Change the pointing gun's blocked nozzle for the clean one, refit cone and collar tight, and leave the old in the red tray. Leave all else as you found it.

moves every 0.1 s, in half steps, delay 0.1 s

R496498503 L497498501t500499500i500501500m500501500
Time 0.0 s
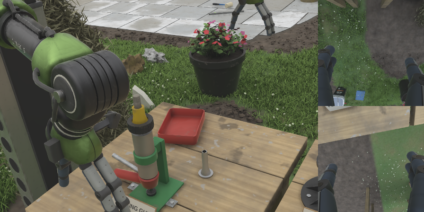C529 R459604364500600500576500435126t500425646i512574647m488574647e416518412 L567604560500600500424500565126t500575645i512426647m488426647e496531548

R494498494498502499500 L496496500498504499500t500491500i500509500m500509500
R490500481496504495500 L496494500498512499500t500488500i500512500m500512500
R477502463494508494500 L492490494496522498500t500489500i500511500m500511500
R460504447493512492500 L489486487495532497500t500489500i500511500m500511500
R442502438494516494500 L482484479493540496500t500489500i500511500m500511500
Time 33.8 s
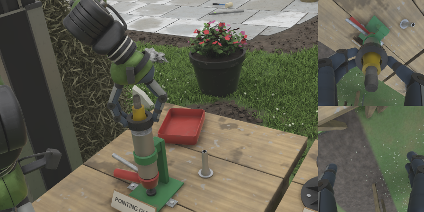C529 R439604343505600493561492422126t500425646i512574647m488574647e404519403 L477603424499600500600501507050t500536645i512469646m488469646e445542508

L501498507501460498500t500502500i500498500m500498500
Lt500503500i500497500m500497500
Lt500503500i500496500m500497500
Lt500501500i500497500m500498500
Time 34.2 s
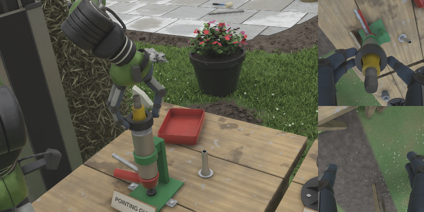C529 R439604343505600493561492422126t500425646i512574647m488574647e404519403 L477603424500600500592500538056t500539645i512466646m488466646e446539503

Lm500498500
L500498500500504500500m500499500
L500498500500522500500i500498500m500498500
L499498502500546500500i500497500m500498500
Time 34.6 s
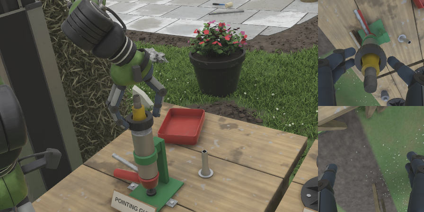C529 R439604343505600493561492422126t500425646i512574647m488574647e404519403 L477603424500600500593500538059t500540645i512464646m488463646e446539503

L498498504500578500500
L499498506500606500500t500501500m500498500
L500498504500622500500
L500498504498630499500m500499501
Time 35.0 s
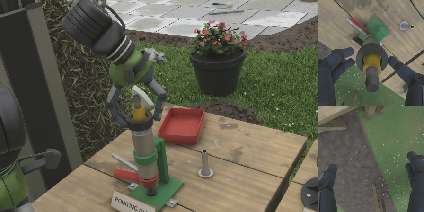C529 R439604343505600493561492422126t500425646i512574647m488574647e404519403 L477603424500600501600500493062t500540645i512461646m488461646e445542509

L501498503498632499500
L501498503498628499500t500496500i500504500m500504500
L504498502498610499500t500495500i500505500m500505500
L502496501496584498500t500500501i500509500m500509500
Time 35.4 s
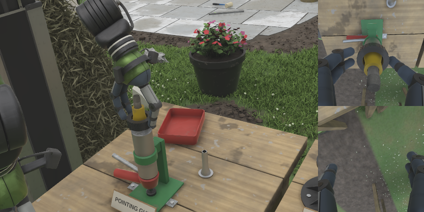C529 R439604343505600493561492422126t500425646i512574647m488574647e404519403 L477603424500600501568501427060t500540645i512463646m488462646e444546520

L501498503498534499500t500497500i500501500m500502500
L501496503498486499500t500488498i500506499m500507499
L500496504499436502500t500474493i500516496m500516496
L500496504500404500500t500468490i500522494m500522494
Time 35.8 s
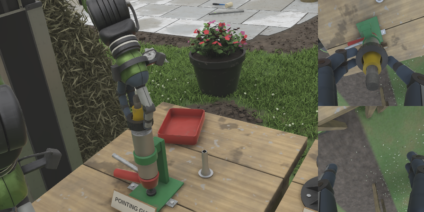C529 R439604343505600493561492422126t500425646i512574647m488574647e404519403 L477602424500600500555500416051t500536645i512468646m488468646e445547523

L500494504500384500500
L499492506501376498500t500468490i500522494m500522494
L499490506499374497500
L499488506499374497500
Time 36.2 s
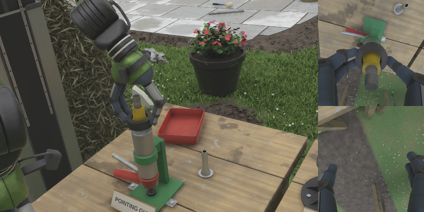C529 R439605343505600493561492422126t500425646i512574647m488574647e404519403 L477602424499600500594501465049t500535645i512470646m488469646e444545517

L499488506501374498500
L499488506501376498500
L499488506501388498500
L499488506501408498500
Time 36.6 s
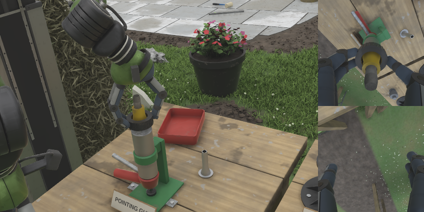C529 R439605343505600493561492422126t500425646i512574647m488574647e403519404 L477602424499600499594501534048t500535645i512469646m488469646e445541506

L499492506503440499500
L503498504503470499500
hold
hold
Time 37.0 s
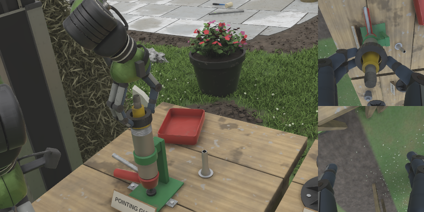C529 R438604343505600493561492422126t500425646i512574647m488574647e404519403 L477601424500600500577500563048t500534645i512469646m488469646e447536498

hold
L498498504
hold
hold
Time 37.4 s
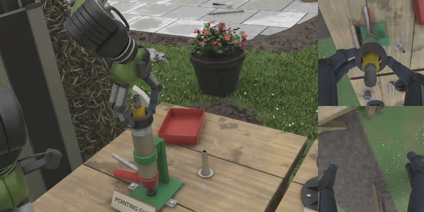C529 R439604343505600493561492422126t500425646i512574647m488574647e404519403 L477601424500600500577500564048t500534645i512469646m488469646e447536498

L497498505
hold
L498498504
hold
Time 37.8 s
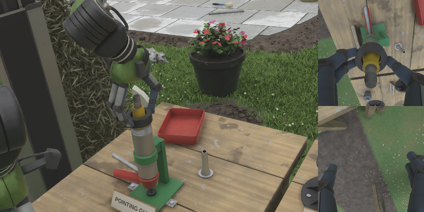C529 R439604343505600493561492422126t500425646i512574647m488574647e404519403 L477601424500600500577500564048t500534645i512469646m488469646e447536498

hold
L502502501t500475493i500518495m500518495
L503506499t500482496i500513497m500513497
Lt500494499i500504499m500505499
L502504501t500501500i500499500m500499500
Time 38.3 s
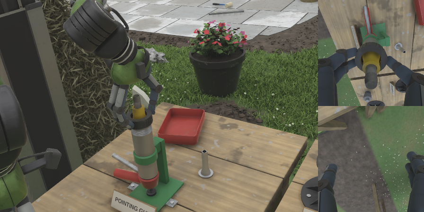C529 R439604343505600493561492422126t500425646i512574647m488574647e404519403 L477602424500600500577500563049t500535645i512468646m488468646e447536498

Lt500502500i500499500m500499500
L500496504500502500500t500503500i500498500m500497500
L503478504500516500500i500498500
L504464505500532500500t500495500i500503500m500504500
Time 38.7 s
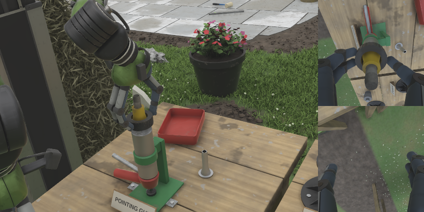C529 R439604343505600493561492422126t500425646i512574647m488574647e404519403 L477602424500600500578500563055t500538645i512466646m488465646e447536497

L503462504500544500500t500483497i500513498m500514498
L499472506500550500500t500472493i500522495m500522495
L498484508500560500500t500471490i500524493m500524493
L497492505500570500500t500505503i500497502m500497502
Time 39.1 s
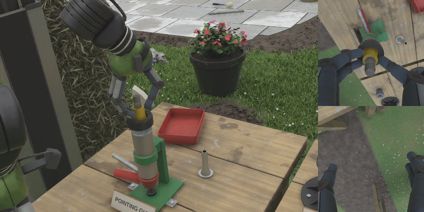C529 R439604343505600493561492422126t500425646i512574647m488574647e404519403 L478597424500600500591500542020t500518641i512481643m488481644e446538501

L500496504498576499500t500512506i500491504m500492504
L501496503499576502500t500512506i500492504
L501496503498566508500t500504502i500497501m500497501
L503498504499554515500t500499500i500501500m500501500
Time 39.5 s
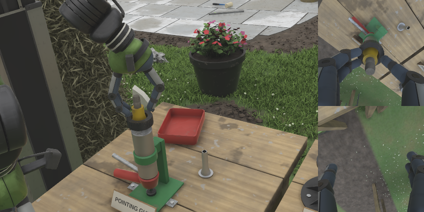C529 R439604343505600493561492422126t500425646i512574647m488574647e404519403 L477596424499600501600501500037t500528646i512474647m488474647e445542509

L503498504500534513500
hold
hold
Lt500495500i500504500m500505500
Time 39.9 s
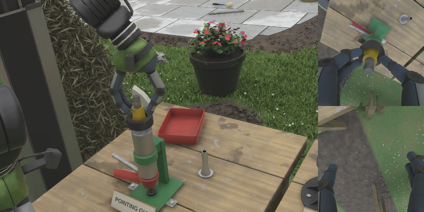C529 R439604343505600493561492422126t500425646i512574647m488574647e404519403 L478596424493600501598507481034t500526646i512475647m488475647e446543512

Lt500487500i500512500m500513500
Lt500487500i500512500m500513500
Lt500496499i500503499m500503499
Lt500487493i500507496m500511494
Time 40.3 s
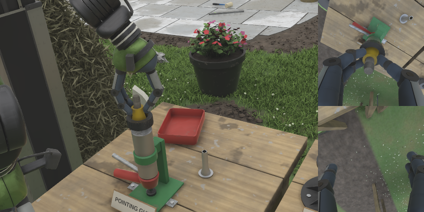C529 R439604343505600493561492422126t500425646i512574647m488574647e404519403 L478596424493600501598507481019t500519647i512483647m488482648e446543512

Lt500477488i500515493m500519491
Lt500474486i500518492m500523490
L498490504t500481491i500514495m500519493
L498484504t500484492i500512495m500518493
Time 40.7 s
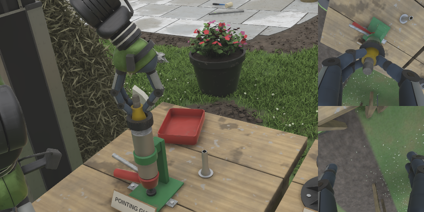C529 R439604343505600493561492422126t500425646i512574647m488574647e404519403 L478596424493600501598507481016t500516644i512484646m488481647e446543512

L498480504t500484493
L499482502
L499482502
L499480502t500480491i500513495m500520492
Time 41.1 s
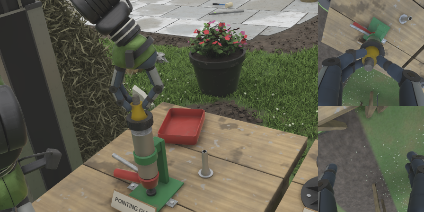C529 R439605343505600493561492422126t500425646i512574647m488574647e404519403 L478594424493600501598508481017t500517644i512484645m488482647e446543512

L498478504t500477489i500515494m500522491
L497478505500500500500t500478489i500514494m500521491
Lt500483493i500511496m500518493
L501494503
